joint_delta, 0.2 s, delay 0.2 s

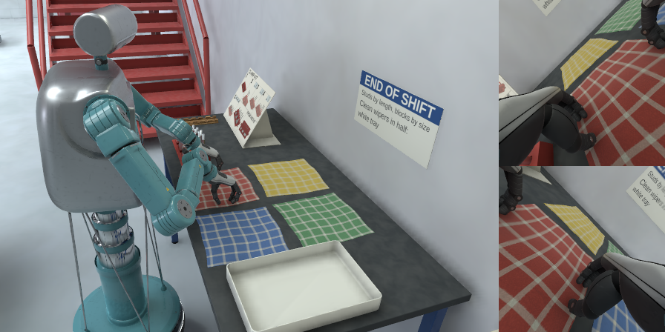R joints 34 32 -65 119 5 -85 67, 410 -106 15, 1 0 -100, 100 3 1, 33, tips 15 24 123, 21 69 124, 4 74 124. L joints 35 33 -66 120 4 -87 71, 405 111 14, 1 0 -100, -100 -2 -1, 33, tips 15 -23 123, 21 -69 124, 4 -74 124. Torso joints 337. Base. Camera 105 -1269 834, 28 83 -49, 95 -31 2

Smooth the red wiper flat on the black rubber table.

R498500498495494507502496t501497501i500504501m500499500 L498500499494495507501485t500491499i500506499m500507500 B500500500
